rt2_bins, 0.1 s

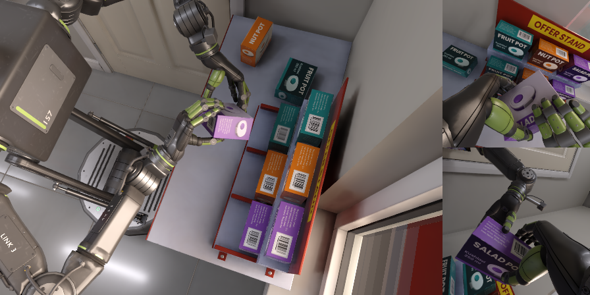R 484 73 274, 81 53 -26, -23 68 70, 72, tips 15 4 125, 21 91 126, 4 90 125, -13 92 122, -28 93 108. L 481 125 247, 7 -79 -61, -83 -39 40, 90, tips 14 5 125, 21 -101 126, 4 -99 125, -13 -99 122, -28 -95 107. Base. Camera 634 -223 1030, -15 30 -94, 95 31 -6

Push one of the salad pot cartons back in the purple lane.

0 131 129 127 128 128 128 95 128 132 128 128 123 128 128 123 128 128 123 128 128 123 128 128 128 128 128 128 128 56 128 128 128 128 128 128 128 128 128 128 128 128 128 128 128 128 128 128
